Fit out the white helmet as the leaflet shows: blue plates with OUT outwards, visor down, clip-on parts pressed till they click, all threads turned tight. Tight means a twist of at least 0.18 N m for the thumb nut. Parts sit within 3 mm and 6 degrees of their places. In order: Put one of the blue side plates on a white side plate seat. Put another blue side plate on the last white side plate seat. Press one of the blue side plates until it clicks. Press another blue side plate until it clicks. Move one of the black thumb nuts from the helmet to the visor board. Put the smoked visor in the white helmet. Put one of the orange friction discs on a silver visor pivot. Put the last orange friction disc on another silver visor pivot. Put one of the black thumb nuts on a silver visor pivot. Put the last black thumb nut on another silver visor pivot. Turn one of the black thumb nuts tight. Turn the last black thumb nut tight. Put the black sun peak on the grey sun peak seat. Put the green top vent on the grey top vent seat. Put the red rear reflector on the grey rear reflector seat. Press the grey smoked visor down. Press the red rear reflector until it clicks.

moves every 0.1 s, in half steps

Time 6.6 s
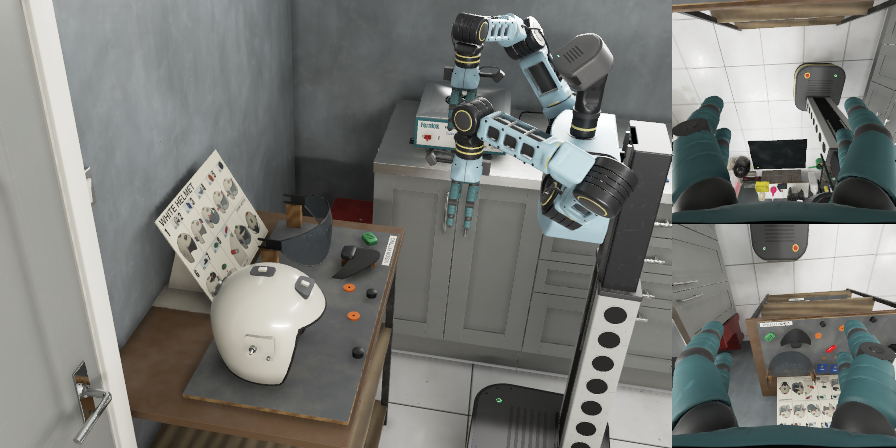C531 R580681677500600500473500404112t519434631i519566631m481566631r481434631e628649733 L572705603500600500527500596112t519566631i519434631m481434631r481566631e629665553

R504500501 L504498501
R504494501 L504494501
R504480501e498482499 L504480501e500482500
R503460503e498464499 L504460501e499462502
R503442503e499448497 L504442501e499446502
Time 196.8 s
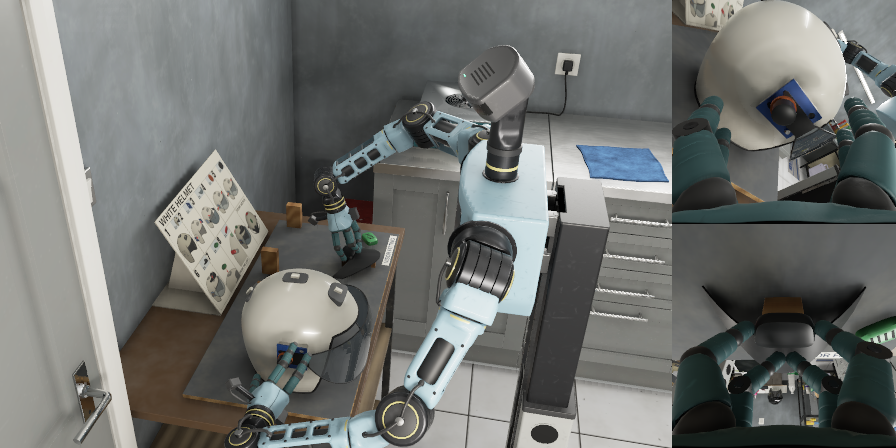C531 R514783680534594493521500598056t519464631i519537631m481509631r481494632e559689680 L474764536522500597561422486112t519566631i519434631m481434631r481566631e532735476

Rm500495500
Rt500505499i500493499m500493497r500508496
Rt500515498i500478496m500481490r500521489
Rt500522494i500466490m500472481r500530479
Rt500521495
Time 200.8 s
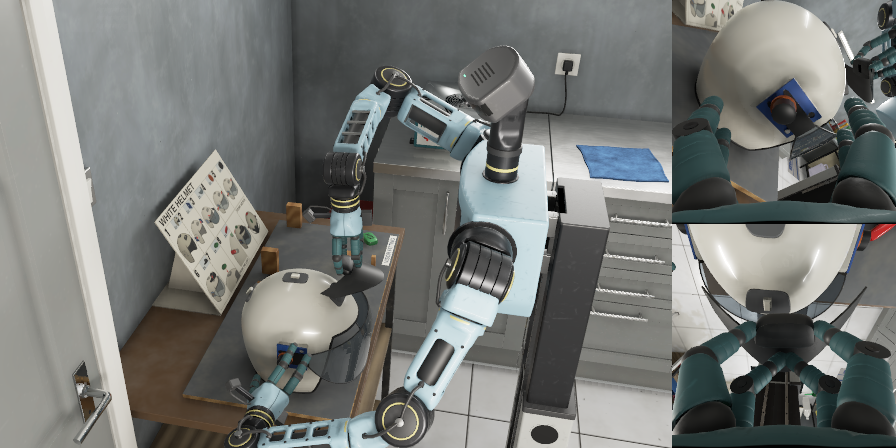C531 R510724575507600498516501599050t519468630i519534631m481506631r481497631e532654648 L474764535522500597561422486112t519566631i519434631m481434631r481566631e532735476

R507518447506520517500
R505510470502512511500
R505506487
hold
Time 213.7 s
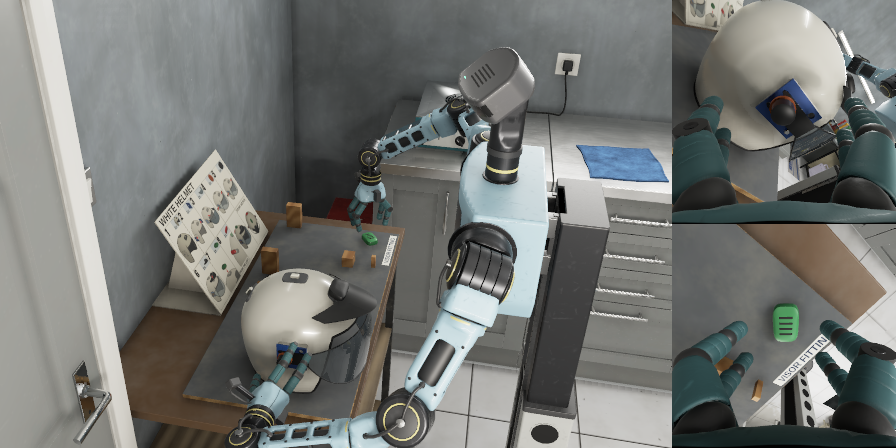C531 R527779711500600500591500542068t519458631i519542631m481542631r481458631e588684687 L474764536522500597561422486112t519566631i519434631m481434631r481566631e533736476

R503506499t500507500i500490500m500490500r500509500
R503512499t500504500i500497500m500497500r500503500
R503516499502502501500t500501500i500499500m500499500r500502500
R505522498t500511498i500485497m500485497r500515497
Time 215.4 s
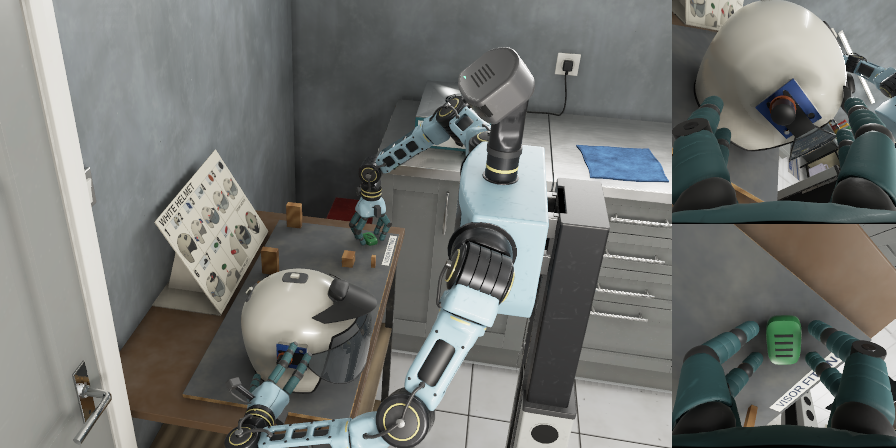C531 R528792711500600500591500541046t519469631i519531631m481531631r481469631e582687687 L474764536522500597561422486112t519566631i519434631m481434631r481566631e533736476

hold
Rt500505500i500495500m500495500r500505500
hold
Rt500505500i500495500m500495500r500505500
Rt500505500i500495500m500495500r500506500
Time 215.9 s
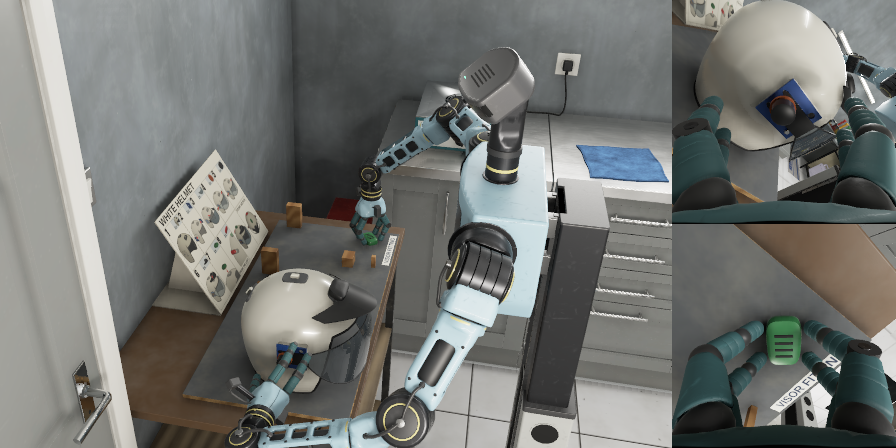C531 R528792711500600500591500541036t519474631i519526631m481527631r481474631e582687687 L474764536522500597561422486112t519566631i519434631m481434631r481566631e533736476

Rt500505500i500495500m500495500r500506500
Rt500505500i500495500m500495500r500506500
Rt500505500i500495500m500495500r500506500
Rt500503499i500494498m500494498r500506498
Rt500510497i500483494m500483494r500517494
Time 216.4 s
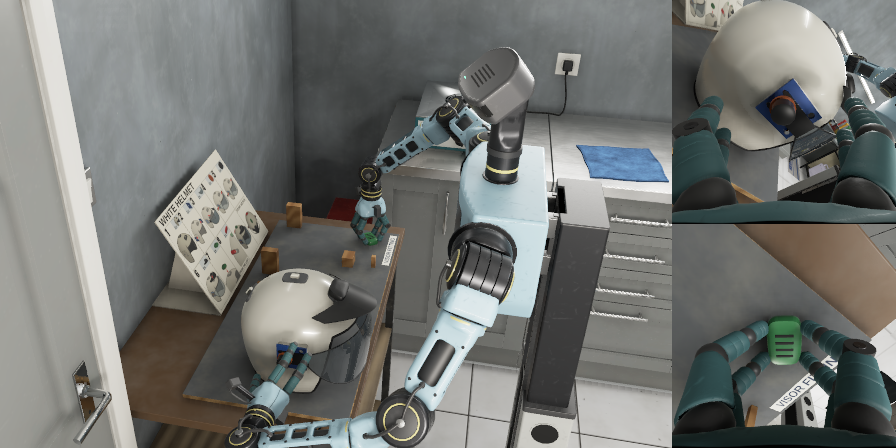C531 R528792711500600500591500541028t519478631i519523632m481523632r481478632e582687687 L474764536522500597561422486112t519566631i519434631m481434631r481566631e533736476

Rt500516493i500473488m500473488r500527488
Rt500519492i500471487m500471487r500530486
Rt500518493
hold
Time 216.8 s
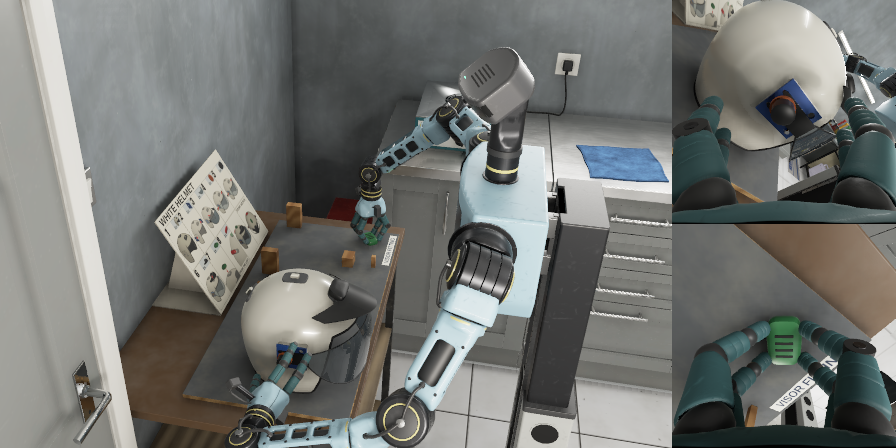C531 R528792711500600500591500541025t519480630i519521631m481522631r481479631e582687687 L474764536522500597561422486112t519566631i519434631m481434631r481566631e533736476

hold
R503494499
R501486496
R495470485499498497500
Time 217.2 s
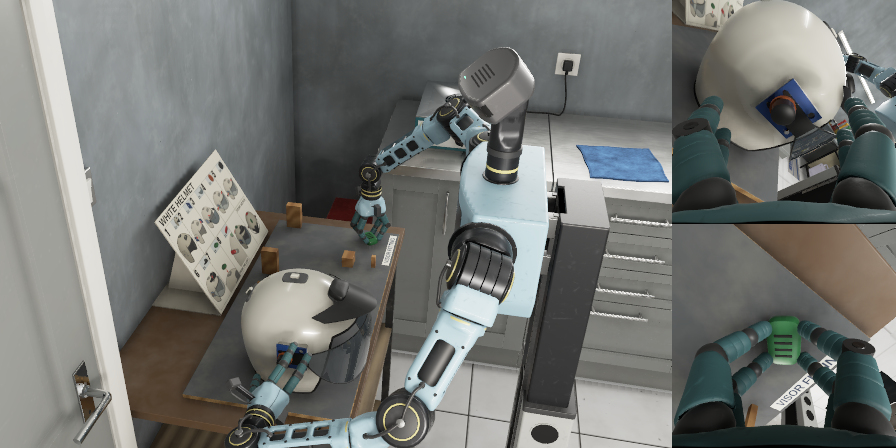C531 R528790711500600500591500541019t519483629i519518630m481520630r481483630e582687687 L474764536522500597561422486112t519566631i519434631m481434631r481566631e533736476

R489462471495494492500t500513495i500476489m500475489r500523489
R473446452490490486500t500507498i500488495m500486494r500513495
R460430428486486480500t500508498i500489495m500485494r500513494
R459432421486486480500t500495505i500507506m500505505r500493506
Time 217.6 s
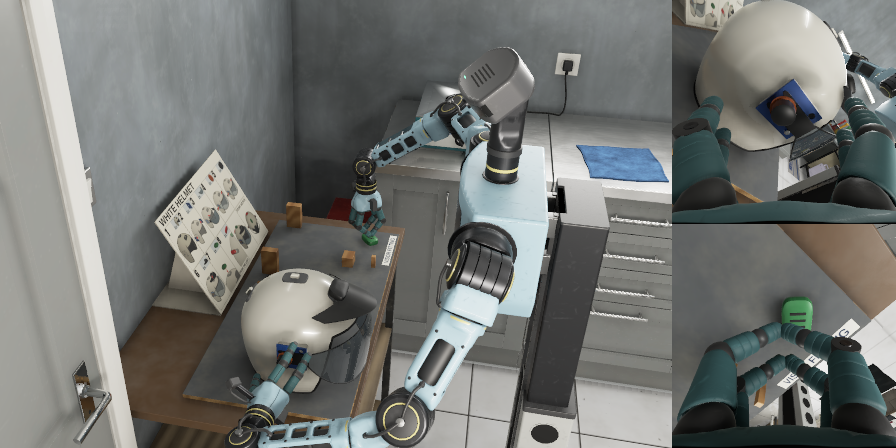C531 R525783705506600496589496545000t519492627i519504625m481506626r481496626e582685687 L474764536522501597561422486112t519566631i519434631m481434631r481566631e533736476

R471450440488488485500t500496505i500506506m500504505r500495505
R486474467t500498503m500502503r500497504
Rt500503501i500500502m500498502r500501502
Rt500505500i500496500m500496500r500504500
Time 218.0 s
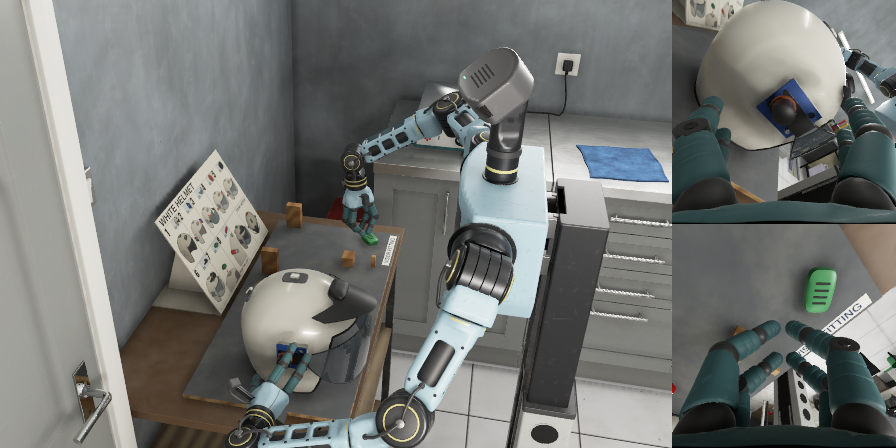C531 R521777698513599492587493549004t519489631i519509631m481510631r481491631e579684686 L474764536522500597561422486112t519566631i519434631m481434631r481566631e533736476

Rt500505500i500495500m500495500r500505500
Rt500502499i500497499m500496499r500503499
R503498499t500502498i500495497m500494497r500505497e492488499 Le492484510
R506496502502500501500t500494500i500504499m500504499r500496499
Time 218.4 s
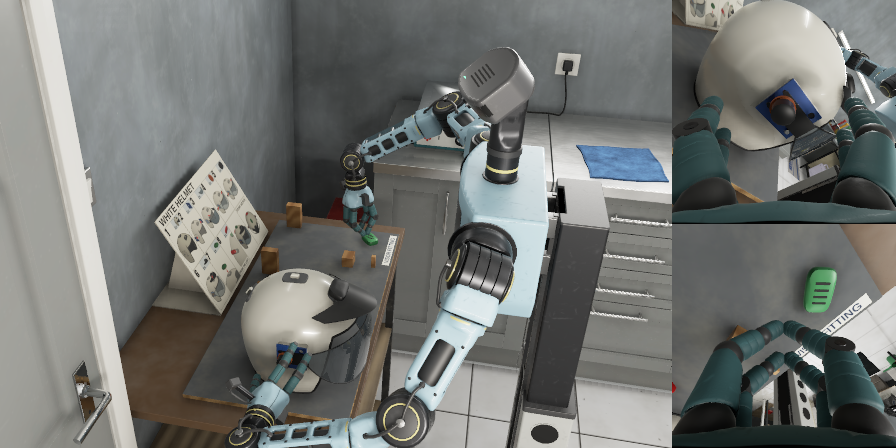C531 R521777698513599492587493549000t519493631i519506631m481507631r481494631e579684686 L474764536522500597561422486112t519566631i519434631m481434631r481566631e533736476

R509494510503500503500t500483501i500518501m500517501r500483501
R517494519504502506500t500477501i500525501m500524501r500476501
R521490529505504508500m500520500
R526486539507504511500m500512499r500488499
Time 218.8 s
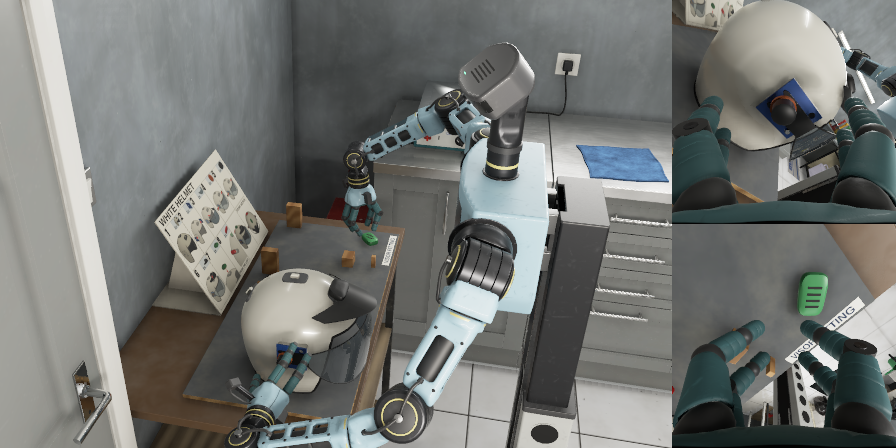C531 R522777700511599493587493549033t519474632i519524632m481523632r481477632e581682687 L474764536522500597561422486112t519566631i519434631m481434631r481566631e532734477

R528484544509504512500
R528488546510504512500
R525494541509504512500
R520504533507504511500
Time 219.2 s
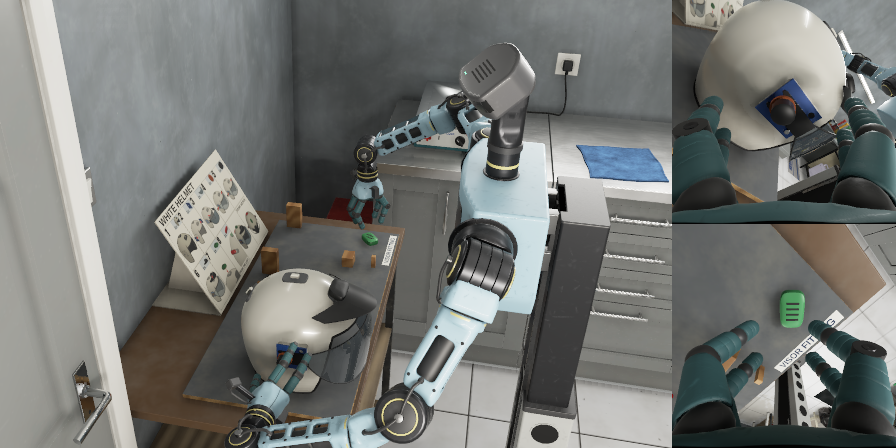C531 R527775708504600498588498547046t519469632i519531631m481531631r481469631e588682687 L474764536522500597561422486112t519566631i519434631m481434631r481566631e532734477

R515512523505502508500
R509518512
R505520504
R502518501
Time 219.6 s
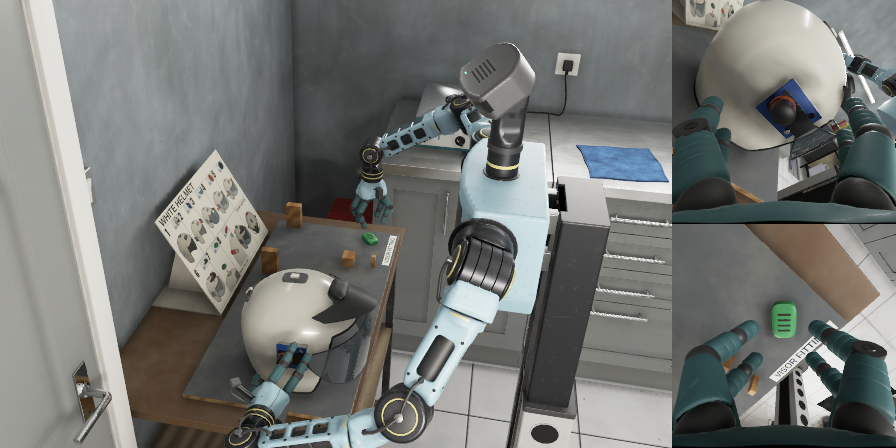C531 R528777711500600500589500546046t519469632i519531631m481531631r481469631e589683687 L474764536522500597561422486112t519566631i519434631m481434631r481566631e532734477

R503512499
R503506499
hold
hold
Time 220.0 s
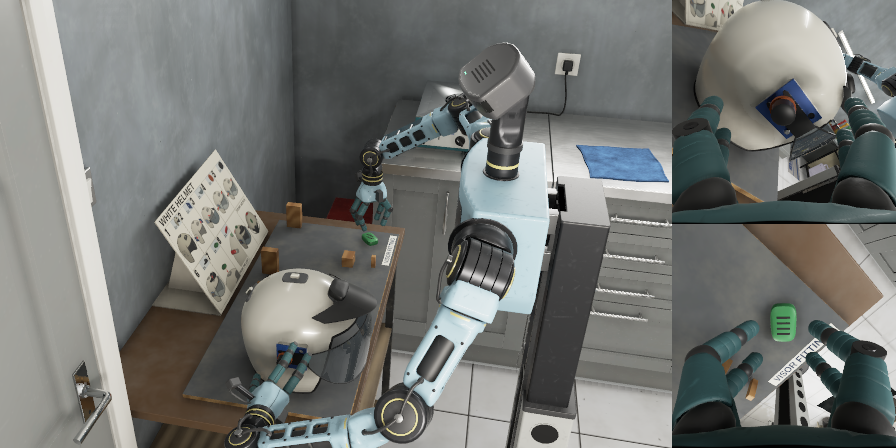C531 R528779711500600500589500546046t519469632i519531631m481531631r481469631e589683687 L474764536522500597561422486112t519566631i519434631m481434631r481566631e532734477

R501506498
R501514498
R501528498499502502500
R501538498
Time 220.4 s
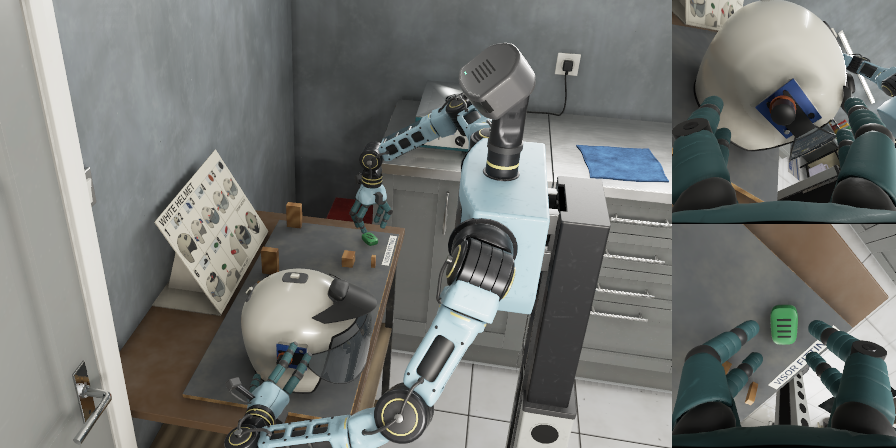C531 R528781711500600500589500546046t519469632i519531631m481531631r481469631e587684687 L474764536522500597561422486112t519566631i519434631m481434631r481566631e532734477

R503546499
R501546496
R501540498
R501530496
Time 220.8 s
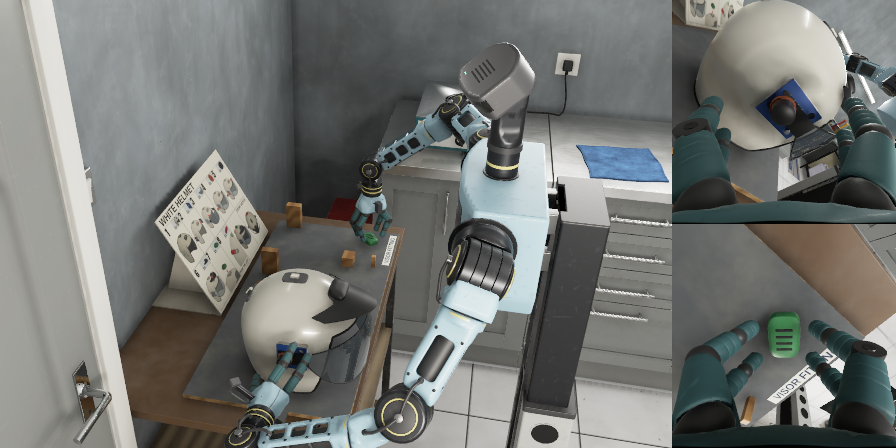C531 R528789711500600500589500545046t519469632i519531631m481531631r481469631e583686687 L474764536522501597561422486112t519566631i519434631m481434631r481566631e532734477

R501520498
R503512499
R503506499
hold
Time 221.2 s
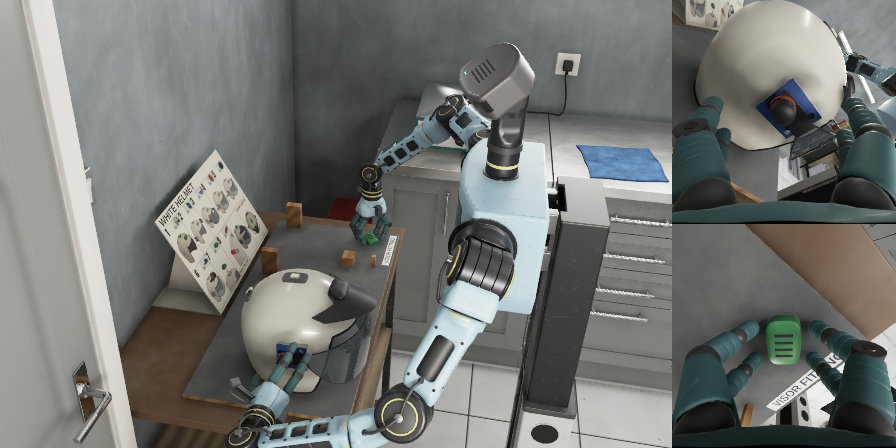C531 R528792711500600500589501545046t519469632i519531631m481531631r481469631e582687686 L474764536522500597561422486112t519566631i519434631m481434631r481566631e532734477

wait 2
Rt500506500i500495500m500495500r500505500
hold
Rt500506500i500495500m500495500
Rt500506500i500495500m500495500r500505500
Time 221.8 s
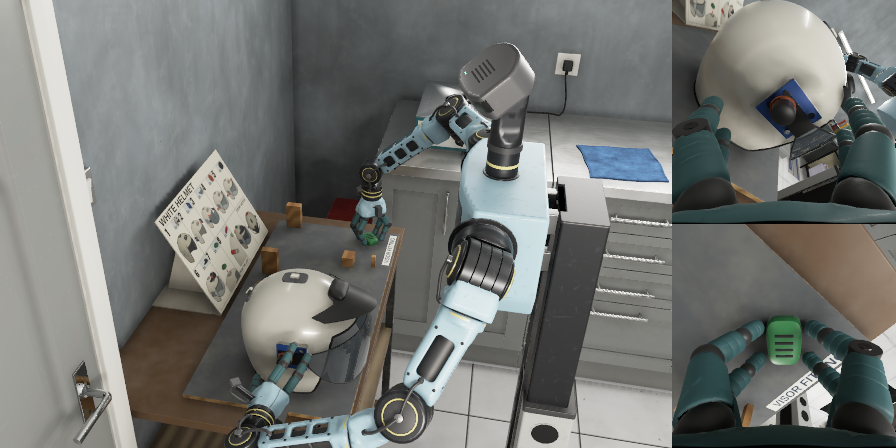C531 R528792711500600500589501545037t519474632i519527631m481527631r481473631e581687686 L474764536522500597561422486112t519566631i519434631m481434631r481566631e532734477

Rt500506500i500495500m500495500r500505500
Rt500506500i500495500m500495500r500505500
Rt500501499i500495500m500495500r500505500
Ri500499500m500501500r500501500
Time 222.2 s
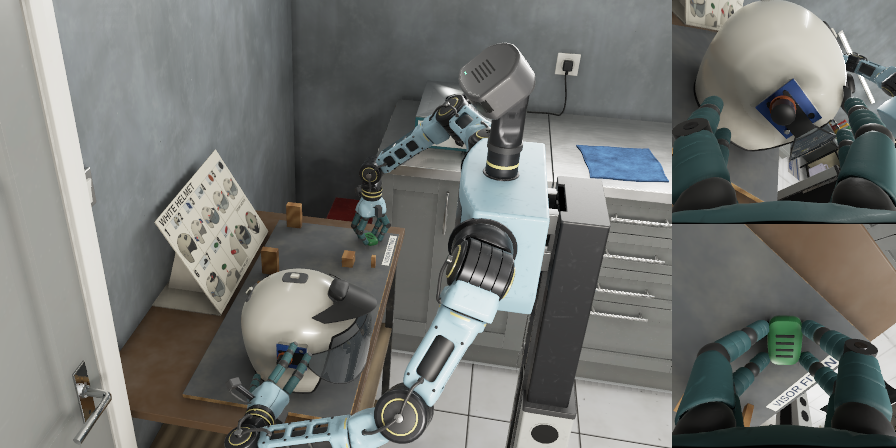C531 R528792711499600500589501545029t519479632i519524632m481523631r481477631e581687686 L474764536522500597561422486112t519566631i519434631m481434631r481566631e532734477

Rt500509497i500488496m500489497r500510497
Rt500517494i500478492m500479492r500521492
Rt500522492i500470487m500470487r500529488
Rr500528488
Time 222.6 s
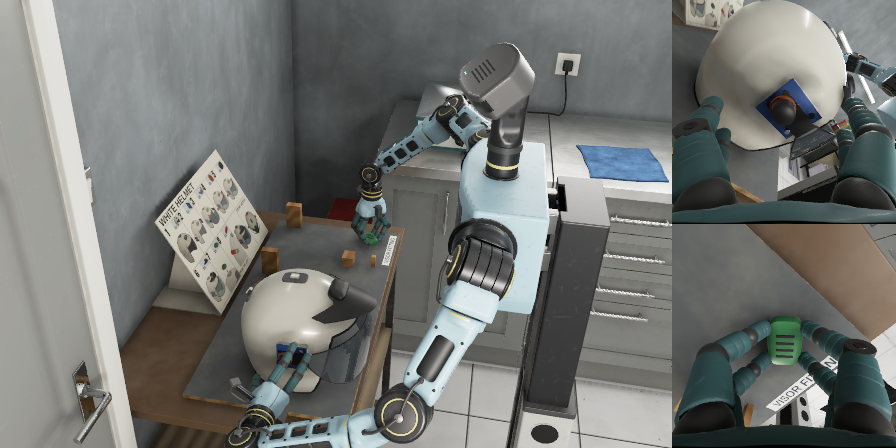C531 R528792711500600500589501545025t519481631i519522631m481522631r481479630e581687686 L474764536522500597561422486112t519566631i519434631m481434631r481566631e532734477

Rt499519492i500470486r500527488
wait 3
R501494498
R501486496
R495470485497498497500
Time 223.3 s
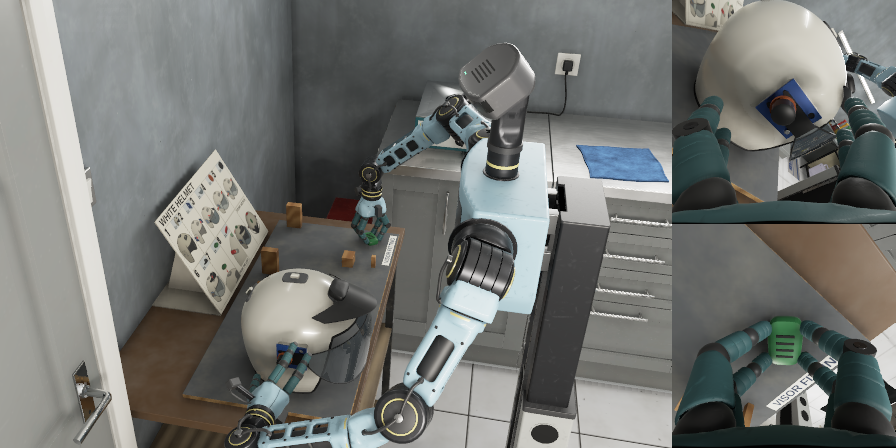C531 R528791711499600500589501545025t519481630i519522631m481522631r481480630e582686687 L474764536522500597561422486112t519566631i519434631m481434631r481566631e532734477

R487456472495496492500
R474440450490492486500
R460428428486486480500
R448422404483482477500
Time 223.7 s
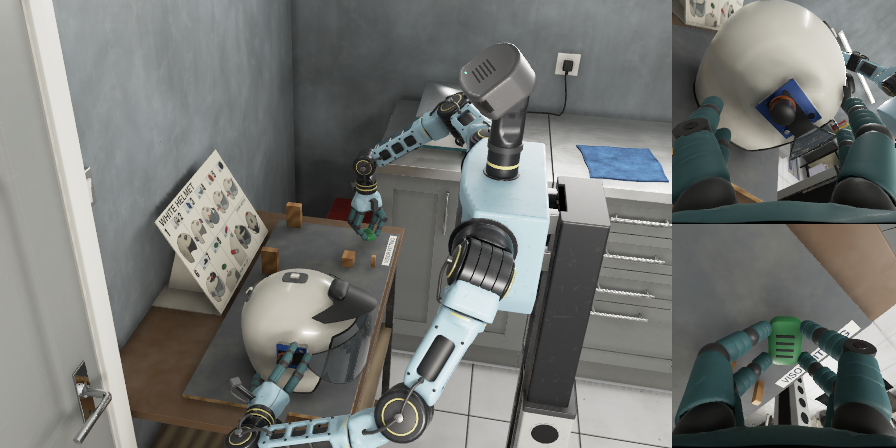C531 R525783705506600496587497548025t519481630i519522631m481522631r481480630e582685687 L474764536522500597561422486112t519566631i519434631m481434631r481566631e532734477

R441418387480480473500
R438418373480476473500
R438420367482476474500
R439420363485474477500
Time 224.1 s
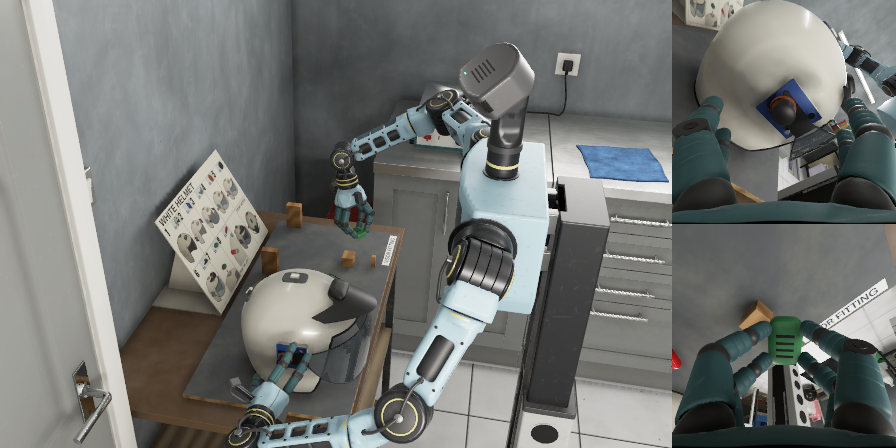C531 R516771686520597488580491559025t519481630i519522631m481522631r481480630e573682685 L474764536522500597561422486112t519566631i519434631m481434631r481566631e532734477

R440422361486474480500
R443422360489474483500
R445422360492474486500
R449422360493474489500
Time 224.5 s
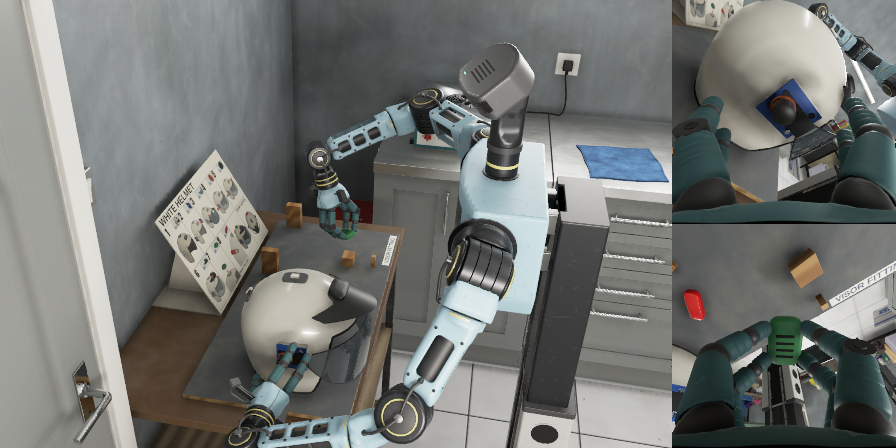C531 R506759664532594486570487570025t519481630i519522631m481522631r481480630e561680681 L474764536522500597561422486112t519566631i519434631m481434631r481566631e532734477

R451422361494472493500
R453424359495472496500
R456424358497472501500e422470446
R459424357499474504500e424466440
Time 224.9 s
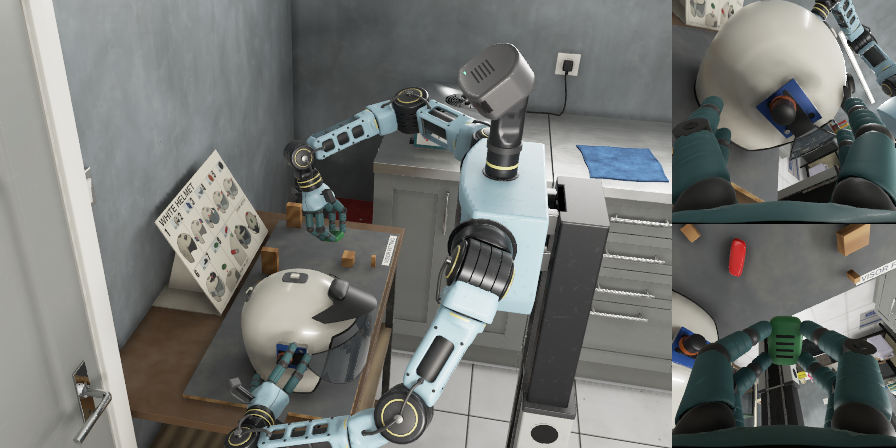C531 R499746642536593489558487580024t519481630i519522631m481522631r481480630e549676674 L474764536522500597561422486112t519566631i519434631m481434631r481566631e532734477

R461424356499474508500t500518493m500471487
R462424354500474513500
R466428353501474515500
R469432352499474519500
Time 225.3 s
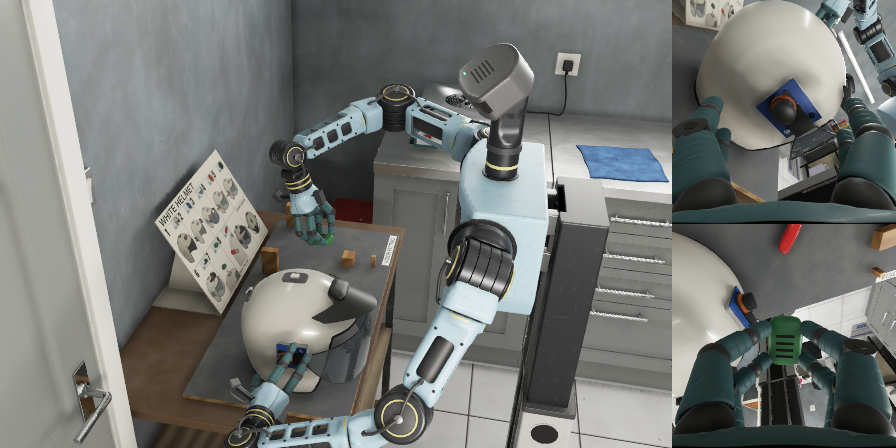C531 R492735619532595495546489588024t519481631i519522631m481521631r481480630e538671664 L474764536522500597561422486112t519566631i519434631m481434631r481566631e532735477

R471438351499474521500
R473444347497474525500
R477452349499474527500e454470411
R480462356496476528500e461470413
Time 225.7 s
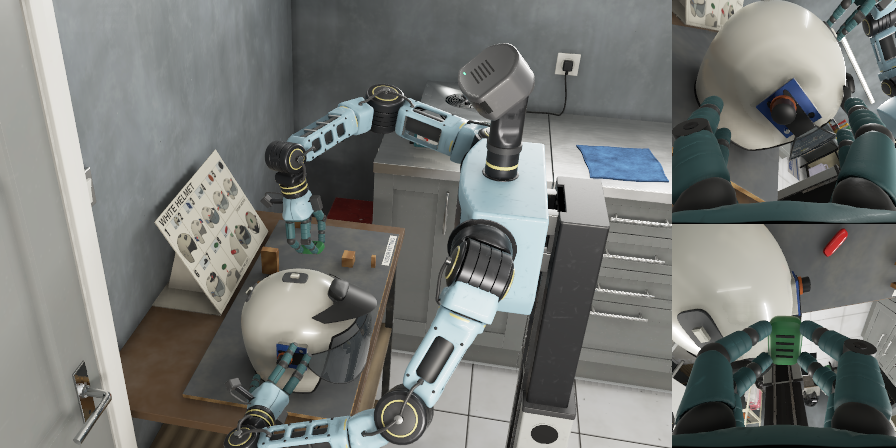C531 R487725595521598499534494594024t519481631i519522631m481521631r481480630e529666651 L474764536522500597561422486112t519566631i519434631m481434631r481566631e532735477

R485470373497478526500
R490480400494482521500
R494486430496488516500
R497494461497492509500
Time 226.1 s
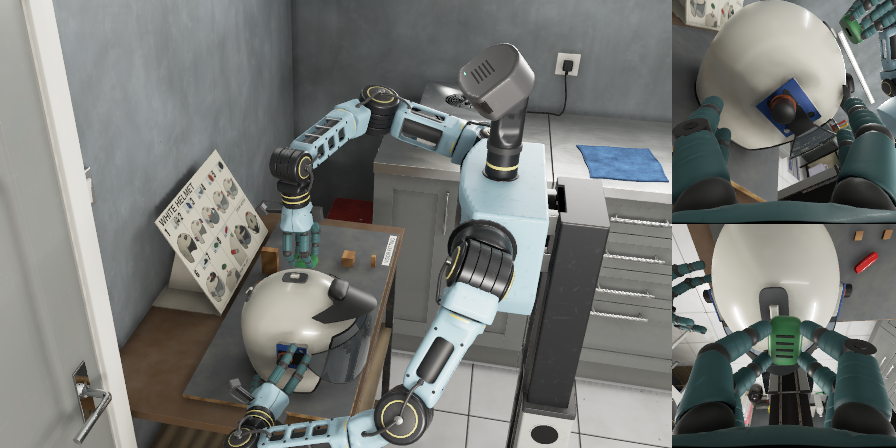C531 R484722577509600499524499597024t519481631i519522631m481521631r481480630e525662640 L474764535522500597561422486112t519566631i519434631m481434631r481566631e532734477

hold
hold
hold
hold
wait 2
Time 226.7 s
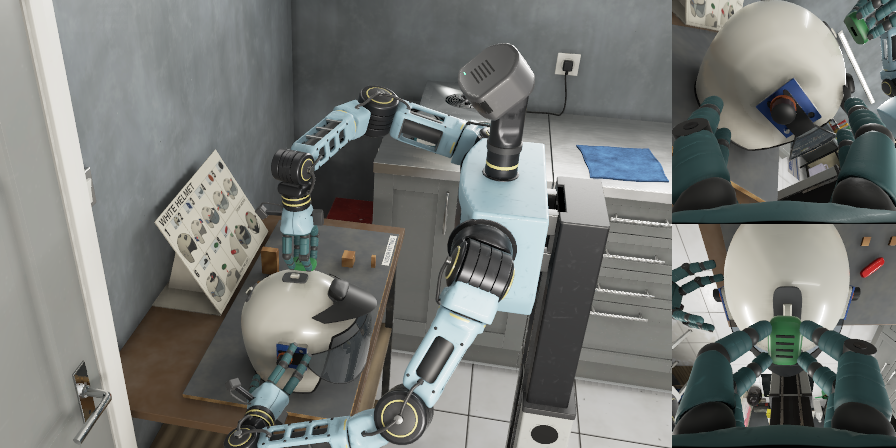C531 R484721575507600498522500598024t519481631i519522631m481521631r481480630e525662638 L474764536522500597561422486112t519566631i519434631m481434631r481566631e532734477

R504498506
hold
hold
hold
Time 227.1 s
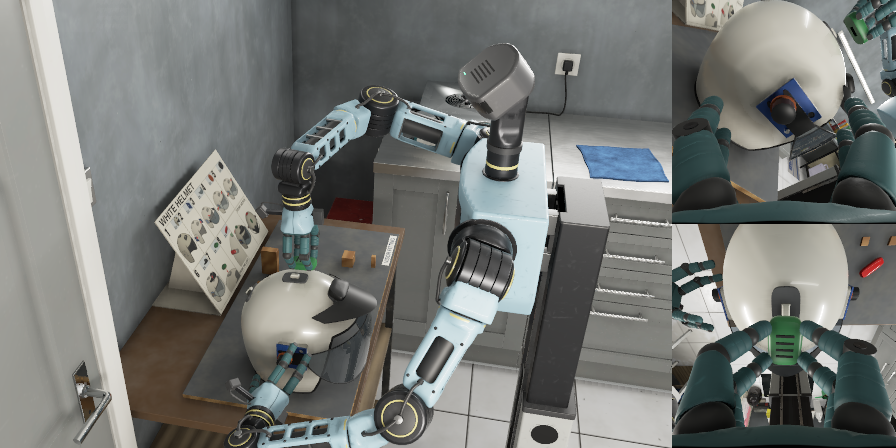C531 R484721575507600498522500598024t519481631i519522631m481521631r481480630e525662639 L474764536522500597561422486112t519566631i519434631m481434631r481566631e532734477

hold
R501504503
R497508503
R492516505497496501500
R486520508
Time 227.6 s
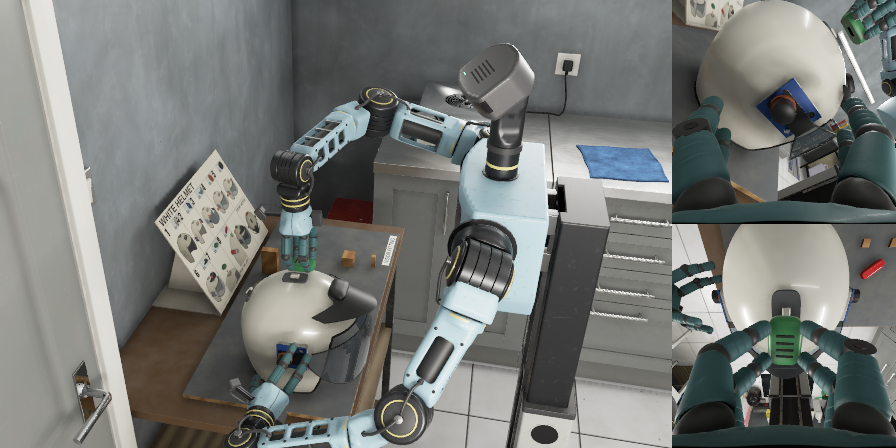C531 R483723575507600498521501598024t519481631i519522631m481521631r481480630e525663638 L474764536522500597561422486112t519566631i519434631m481434631r481566631e532734477

R483524511497494503500
R483522511497494503500
R486518508
R490512505
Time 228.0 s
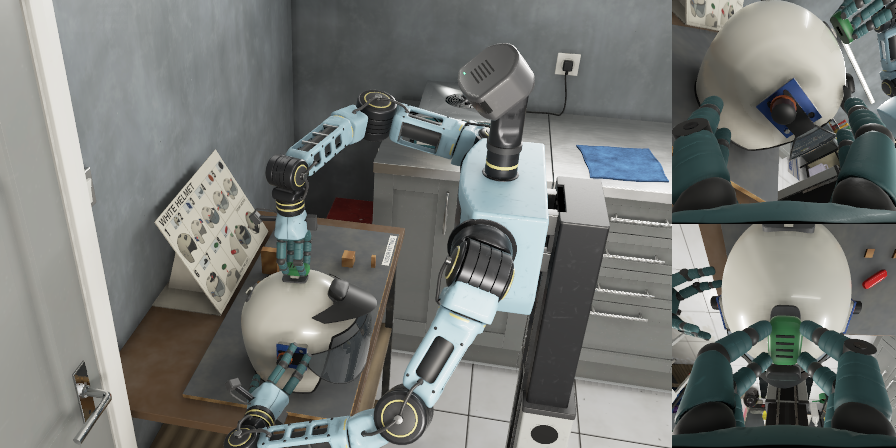C531 R480726577506600496518502598024t519481631i519522631m481521631r481480630e524665639 L473764536522500597561422486112t519566631i519434631m481434631r481566631e532734477

hold
hold
Rt499517494m500471486
hold
